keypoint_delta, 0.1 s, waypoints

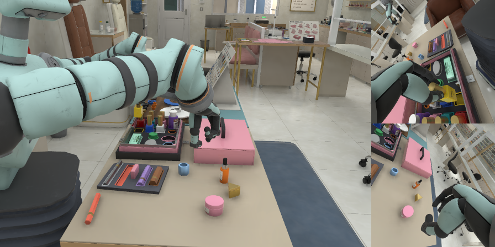R 42 274 605, 0 100 0, 61 0 79, 11, tips 14 23 90, 15 56 92, 5 37 62. L -163 331 1108, -8 100 4, -39 -7 92, 12, tips 13 -28 105, 18 -52 105, 3 -51 105. Base. Camera 466, 1 35 94, 100 -2 0

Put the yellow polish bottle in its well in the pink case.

R500501500502499503497499496t500499500m500500499 L499524500507501488498499509t501492498i500506498m500502499 B500499500
